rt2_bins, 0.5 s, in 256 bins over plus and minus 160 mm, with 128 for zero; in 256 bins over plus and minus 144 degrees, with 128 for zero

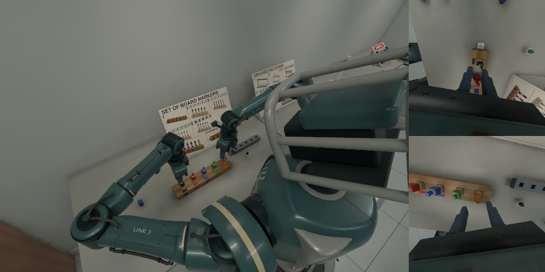R 400 -56 132, 1 2 -100, 39 -92 -1, 42. L 391 195 151, 0 1 -100, 99 -11 0, 21. Base. Camera -17 331 811, 59 -38 -71, -54 -84 0

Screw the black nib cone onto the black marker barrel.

0 125 31 106 127 128 142 157 136 77 113 128 128 126 212 128 128 128
